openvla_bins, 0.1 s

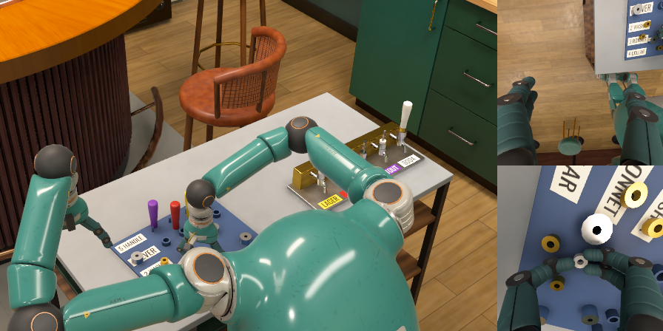R -124 252 1817, -4 78 62, -94 -24 24, 10, tips 0 -16 129, 12 12 130, -12 11 130. L -358 181 1408, -3 78 62, 87 -29 40, 126, tips 0 75 145, 12 -74 147, -12 -74 147. Base. Camera 1335, 4 -78 -62

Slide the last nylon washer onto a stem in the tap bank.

128 126 126 128 128 128 0 128 128 128 128 128 128 128 128 128 128 128 128 128 128 128 255 128 128 128 128 128 128 128 128 128 128 128 128
